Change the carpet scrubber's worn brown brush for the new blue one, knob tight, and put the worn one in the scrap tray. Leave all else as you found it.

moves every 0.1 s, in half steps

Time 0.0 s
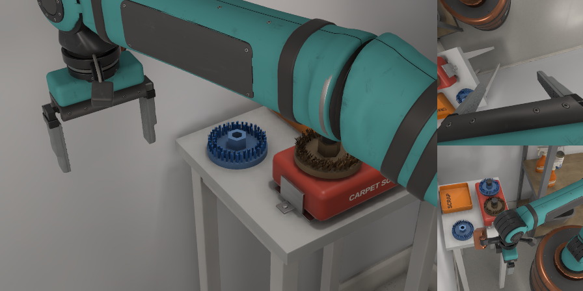C537 R461636429500600500412500452110

R503498499
E510503
E535512
R501498498 E569523
E602534
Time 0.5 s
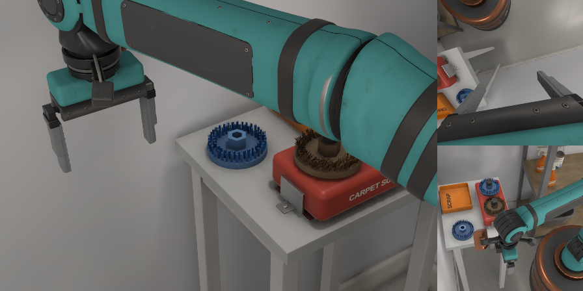C537 R461636429500600500412500452110

E623541
E627543
E612538
E580527
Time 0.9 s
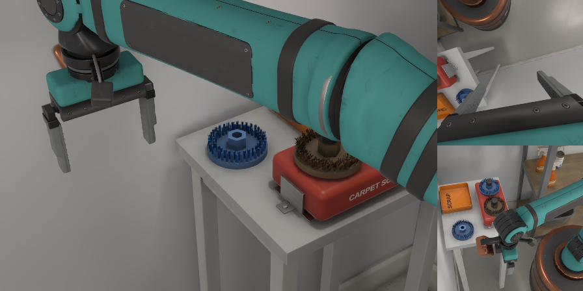C537 R461636429500600500413500452110

hold
hold
hold
hold
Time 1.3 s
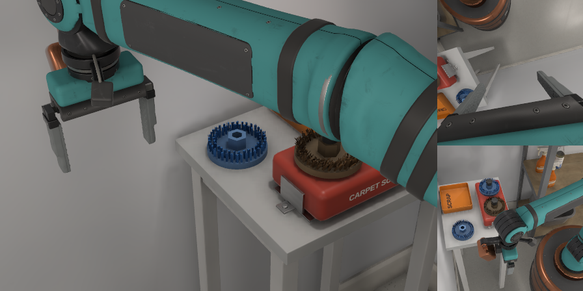C537 R461636429500600500412500452110

hold
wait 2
R523474508500520500460
R546454521500544500460
R581450536500578500460
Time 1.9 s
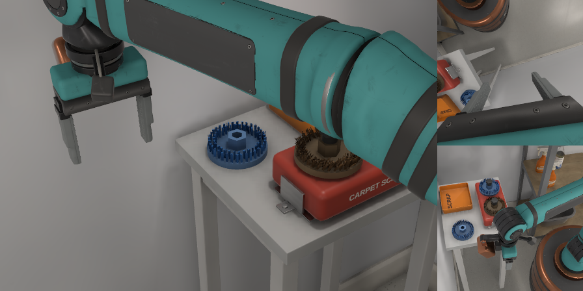C537 R463633430500600500409500460078

R605464549500602500467
R622482557500620500500
R630492561500628500500
R631496561500632500500
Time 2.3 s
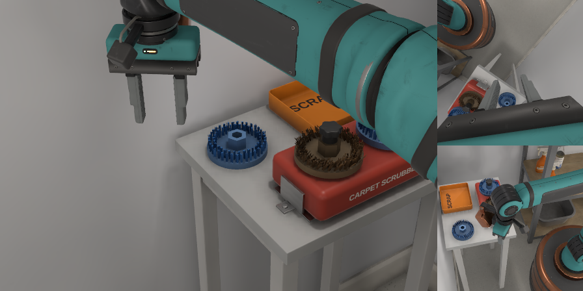C537 R481629439499600499402500520045

R631498561502632498500
R632498562501632497500
R633500561501632497500
R633500560501632499500
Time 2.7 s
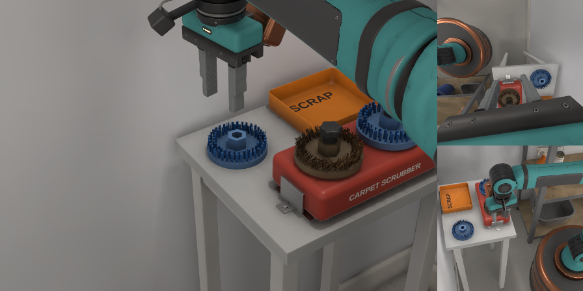C537 R502629449499600500442500582045

R633500562501632498500
R632500562501630498500
R631504563499630498500
R625520559498624498500
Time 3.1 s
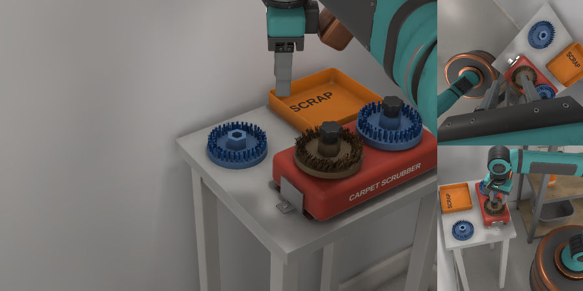C537 R524629459499600500513500599045

R614542552500614498500
R589572541499588498500
R561596527501562497500
R535602515502534499500
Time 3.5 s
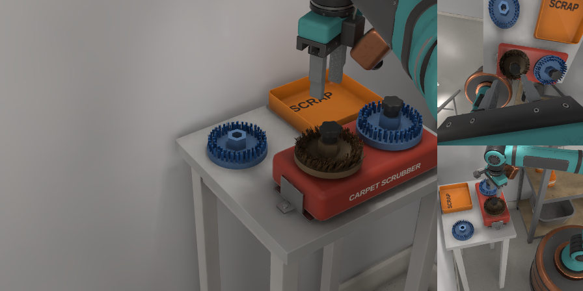C537 R538637466499600500560501580045

R517592505
R507560499
hold
hold
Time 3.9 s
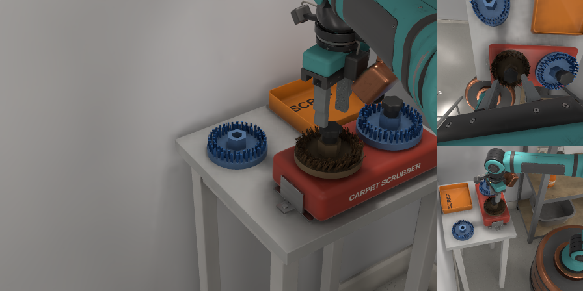C537 R542651468500600500568500573045

hold
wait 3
R499496496
hold
hold
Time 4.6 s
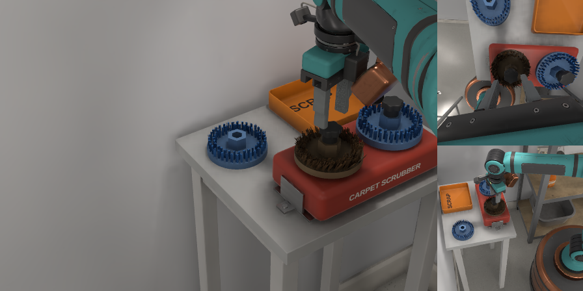C537 R542651467500600500568500573045

hold
hold
R501516499
R501534501
R501550501500502500500
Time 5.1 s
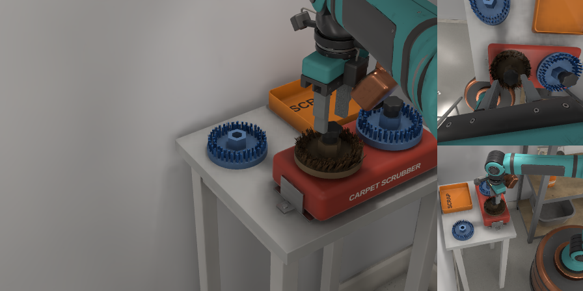C537 R542655468500600500568500573045

R501550501
R501534499
R501516499
hold
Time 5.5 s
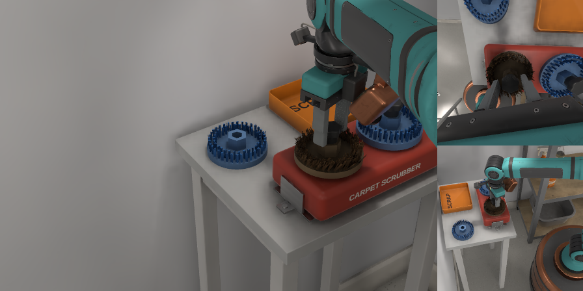C537 R542660468500600500569500573045

hold
hold
R500498497500500500479
hold
hold
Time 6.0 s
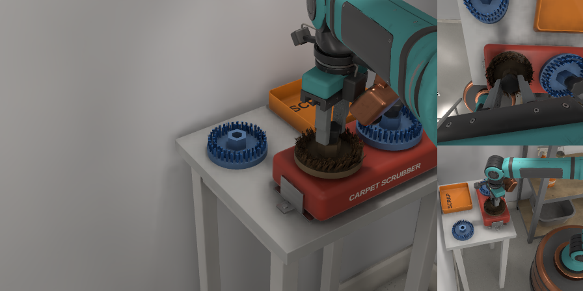C537 R542660468500600500569500573033

hold
R500498497500474500500
R500498497500430500500
R500498497500388500500
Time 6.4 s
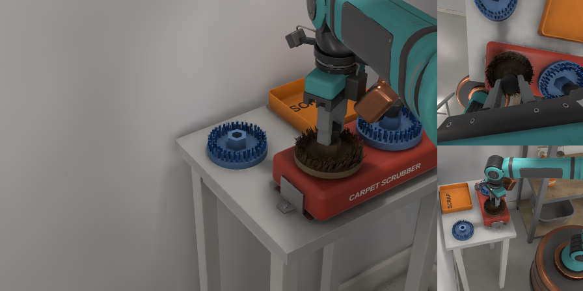C537 R542660468500600500552500585033

R500498497500366500500
R499498498500358500500
R499498498500354500500
R500498496500354500500
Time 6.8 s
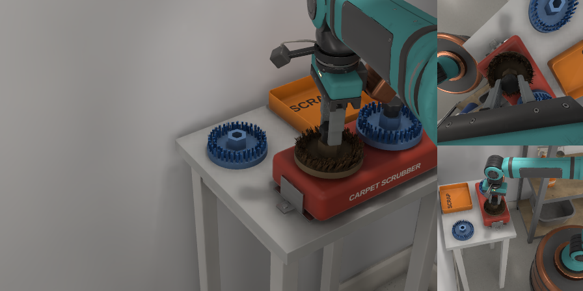C537 R542660468500600500475500597033

R501498496500354500500
R500496496501354498500
R500496496501354498500
R500496497501354499500
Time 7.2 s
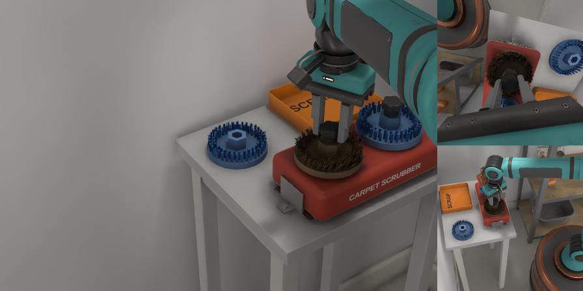C537 R542660468500600500412500547033

R499496496502354499500
R500496496502352499500
R501496496502352500500
R500496496502354500500
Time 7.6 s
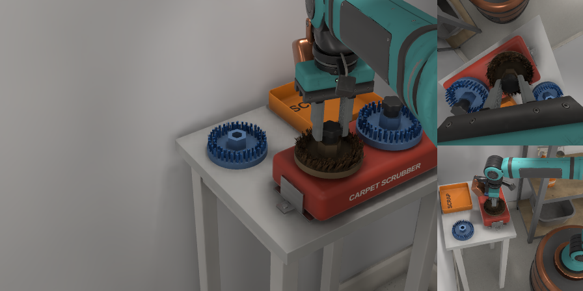C537 R542660468500600500403500476033

R501496496502354500500
R502496496500354500500
R501496496500354500500
R502496496500354500500
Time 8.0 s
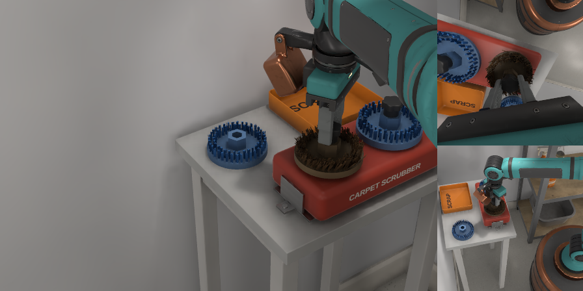C537 R542660468500600500462500408033

R503496496500354500500
R501496498500354500500
R502496496500354500500
R502496496500354500500
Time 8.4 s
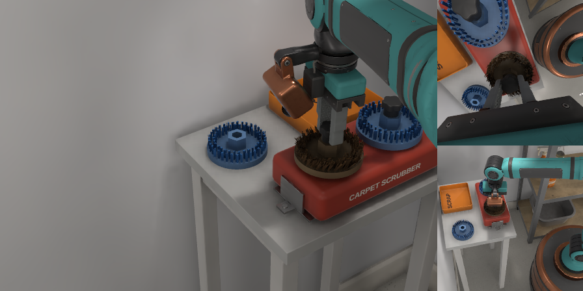C537 R542660468500600500542500409033

R501496496500354500500
R502496497500354500500
R501494499500354500500
R502494499500378500500
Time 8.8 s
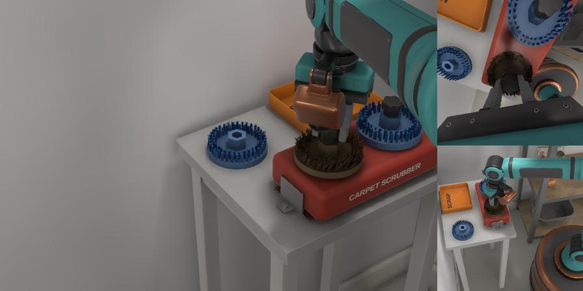C537 R542660468500600500595500470033

R501494497500422500500
hold
hold
hold
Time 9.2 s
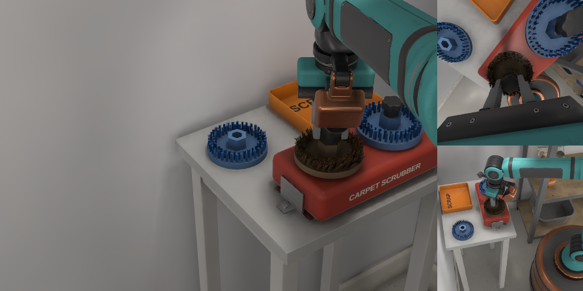C537 R542660468500600500600500493033

hold
R500498498
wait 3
R500496498500522500510
R500496498500550500500
R502496498500586500500
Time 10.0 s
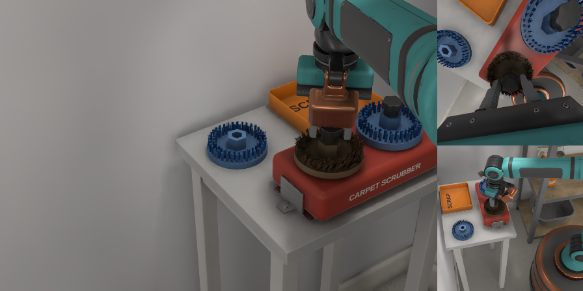C537 R542660468500600500599500484043

R502498498500612500500
R501498498500630500500
R499498498501638502500
R499498498501640502500
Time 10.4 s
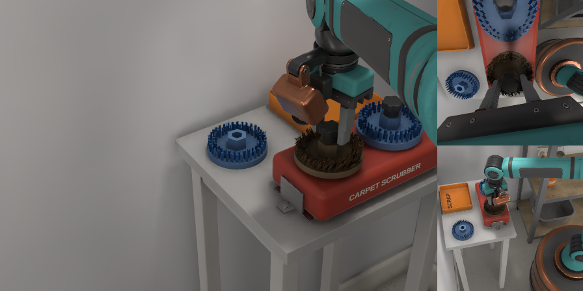C537 R542660468500600500559500419043

R500498497500640500500
R501498498500638500500
R501498498500638500500
R500498498500640500500
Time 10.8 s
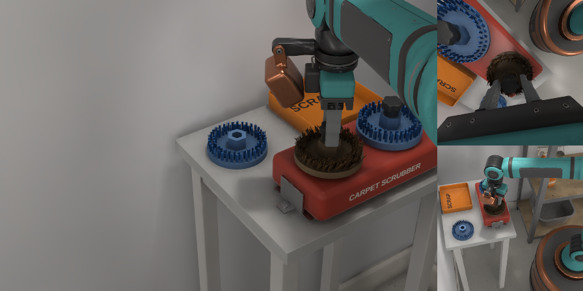C537 R542660468500600500484500401043

R500498498500640500500
R499498498500640500500
R499498498500638500500
R500498497500640500500
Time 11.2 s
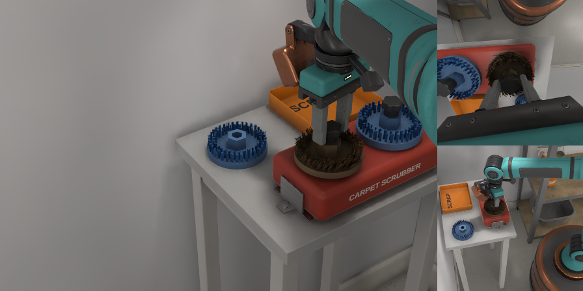C537 R542660468500600499418500442043

R500498497500640500500
R499498497500640500500
R501498498500638500500
R500500498500638500500
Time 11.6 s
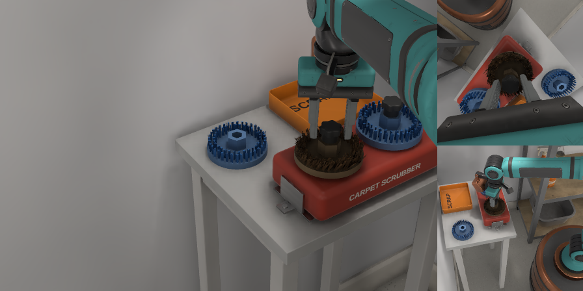C537 R542660468499600499402499518043

R500500498500638498500
R499498498499640498500
R499498498500640500500
R500498497500640500500
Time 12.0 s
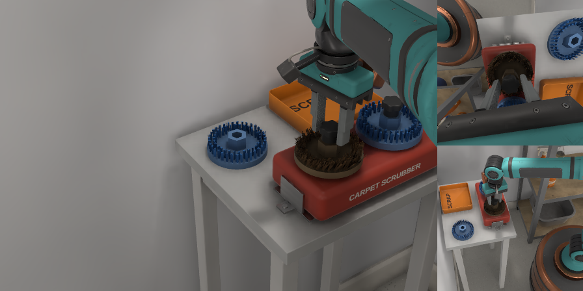C537 R542660468499600500444500583043

R500498497500640500500
R501498498500640500500
R501498498500640500500
R500498498500638500500
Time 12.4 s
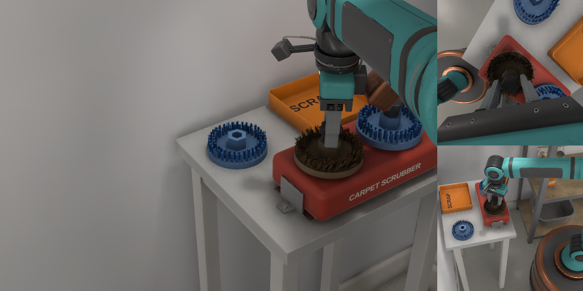C537 R542660468499600500520500598043

R500498498500638500500
R499498498498638501500
R499498498498632501500
R500498497500596500500
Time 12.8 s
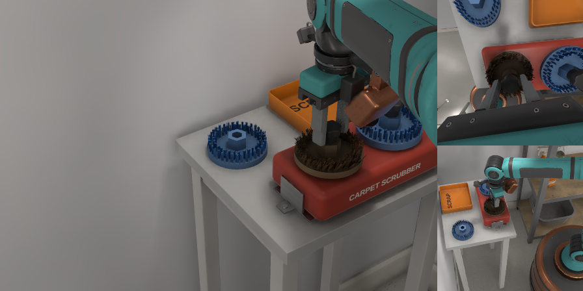C537 R542660468500600500582500557043

R500498497500554500500
hold
hold
hold
R501498498
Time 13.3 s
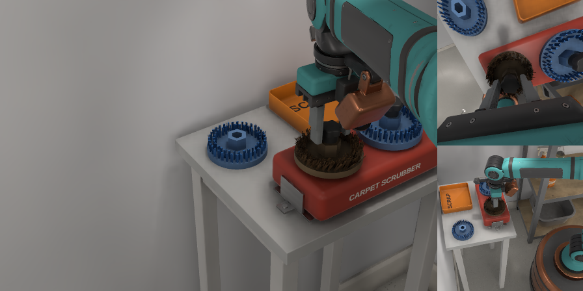C537 R542660468500600500590500544043

R501498498500486500481
R501498498500464500500
R501498498500432500500
R501498498500400500500
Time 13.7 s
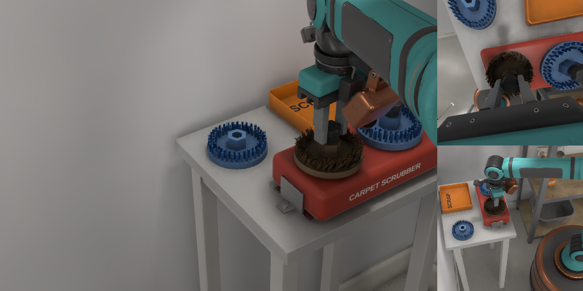C537 R542660468500600500578500563033

R500498497500378500500
R499498499501366499500
R499498498502362499500
R499498498502360499500
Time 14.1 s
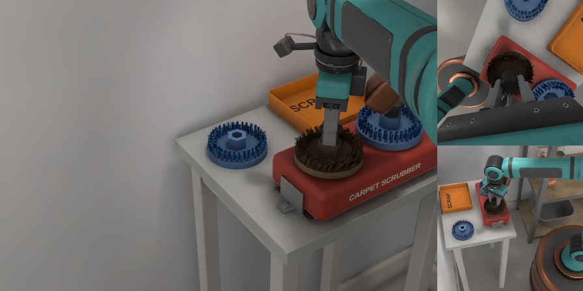C537 R542660468500600500514500599033

R500496498502360500500
R500496498502360500500
R499496496502362500500
R500496496502362501500
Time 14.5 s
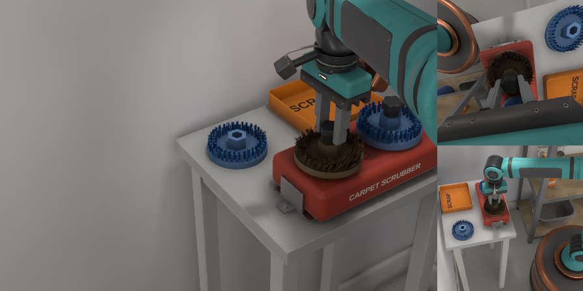C537 R542660468500600499439500579033

R499496497502360501500
R498496496501360501500
R499496496501360502500
R500496496501360502500
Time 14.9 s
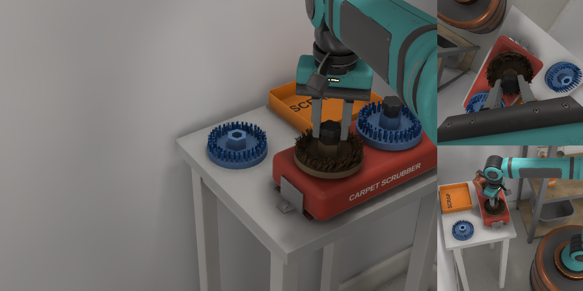C537 R542660468500600499402500522033

R501496496502360502500
R500496496502360502500
R501496496502360502500
R501496496500362500500
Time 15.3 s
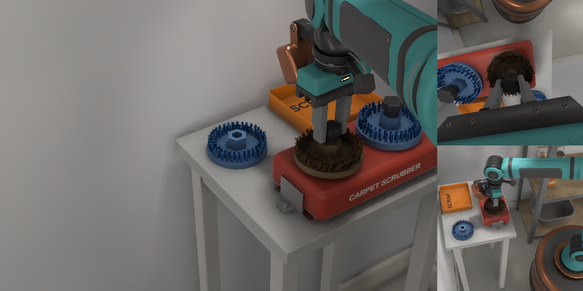C537 R542660468500600500422500438033

R500496496500362500500
R501496496500362500500
R502496496500360500500
R503496497500360500500
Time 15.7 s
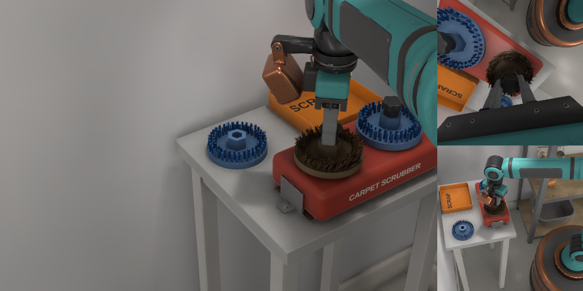C537 R542660468500600500489500401033

R503496495500360500500
R502494496500360500500
R503494496500360500500
R503494497500360500500
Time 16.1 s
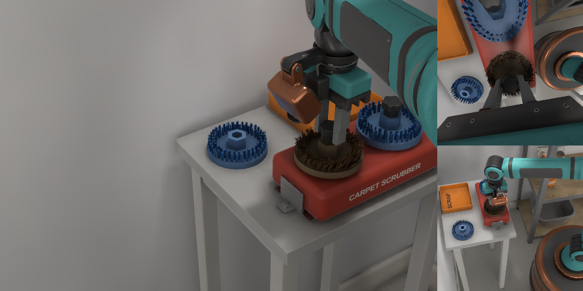C537 R542660468500600500556500417033

R502494497500360500500
R501494499500362500500
R502494499500384500500
R502494499500426500500
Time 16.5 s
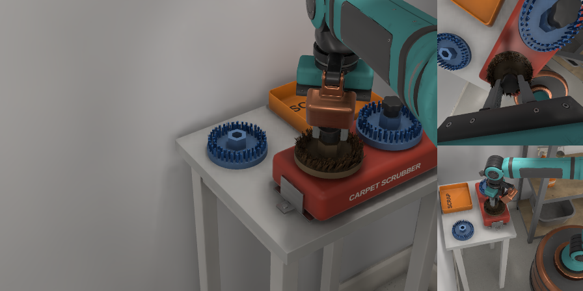C537 R542660468500600500599500485033

hold
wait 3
R500498498500500500500
hold
hold
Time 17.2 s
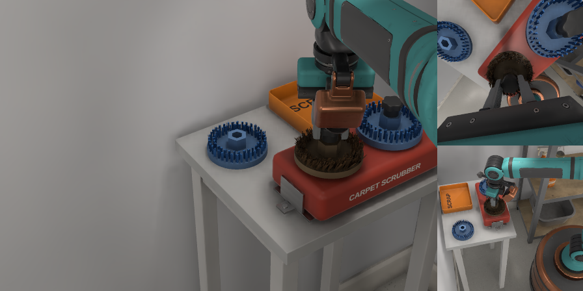C537 R542660468500600500600500494033

hold
R500496498500524500510
R502496498500552500500
R502494498500588500500
R502496498500614500500
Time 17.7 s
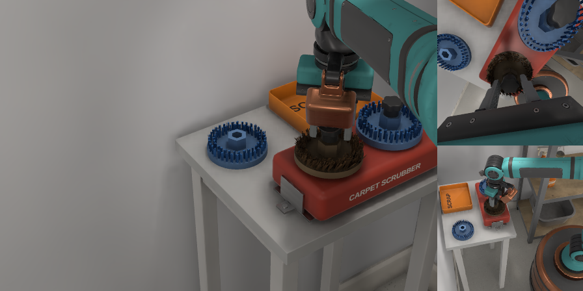C537 R542660468500600500596500472043

R499496498500630500500
R499498498500636500500
R499498498500640500500
R501498499500640500500
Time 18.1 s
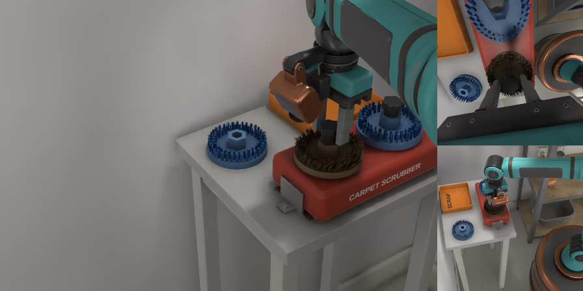C537 R542660468500600500551500414043

R501498498500640500500
R501498498500640500500
R500498498502640500500
R500498498502640500500
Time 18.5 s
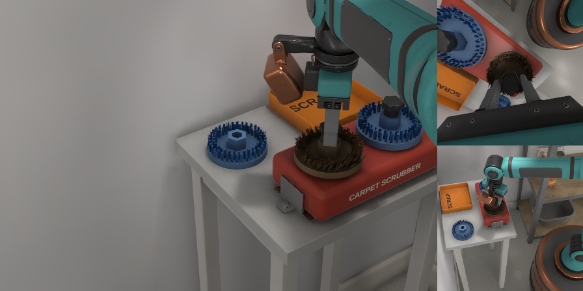C537 R542660468500600500473500404043

R499498498500640500500
R499498498500640500500
R500498497500640500500
R500498497500638500500
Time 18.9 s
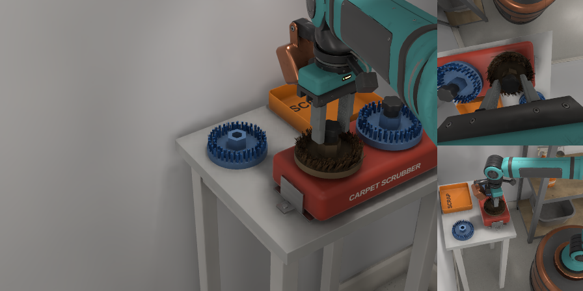C537 R542660468500600500412500452043

R499498497500638500500
R499498497500640500500
R500498498500640500500
R500498498500640500500
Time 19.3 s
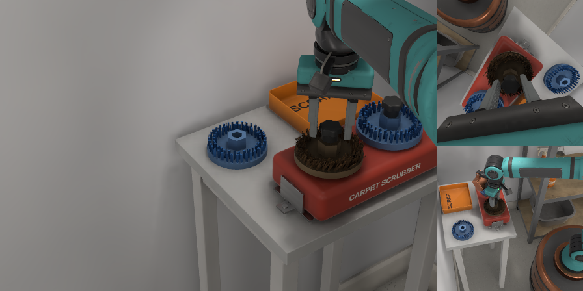C537 R542660468500600500402500519043

R501498498500640500500
R501498497500640500500
R500498497500640500500
R500498497500640500500
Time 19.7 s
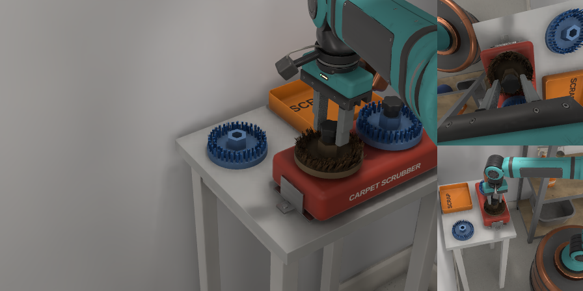C537 R542660468499600500453500588043

R499498497498638499500
R499498498498638499500
R500498498498640500500
R500498498500640500500
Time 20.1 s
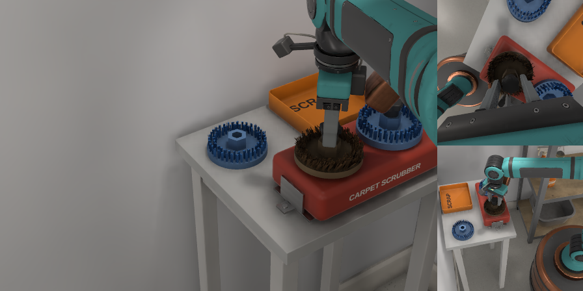C537 R542660468500600500530500595043

R499498498500640500500
R499498498500632500500
R500498500500596500500
R501498498
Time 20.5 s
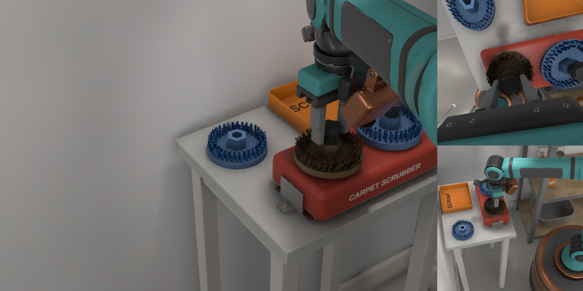C537 R542660468500600500586500550043

R501498498
R501498498500504500500
hold
hold
R499498497500476500481
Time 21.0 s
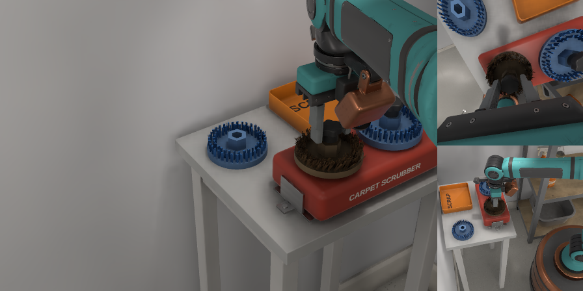C537 R542660468500600500590500543043

R499498497500450500500
R499498497500414500500
R501498498500388500500
R500496497500370500500
